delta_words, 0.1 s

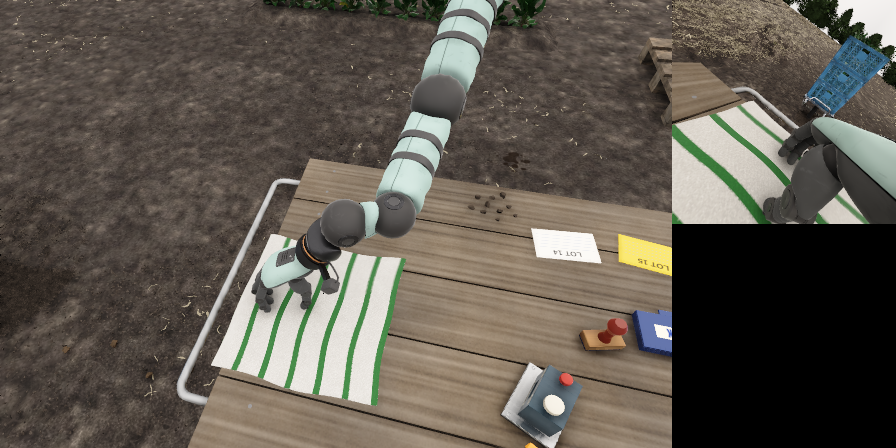R -117 710 375, -1 99 -10, -100 0 3, 54, tips 15 12 124, 24 82 126, 5 79 125, -14 83 122, -36 83 110. Camera 1606, -2 78 62, 100 3 0

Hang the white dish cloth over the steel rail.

R left 25 down 6 away 9 tipaway 0 open 6t500500500i500500500m500510502r500500500l500500500
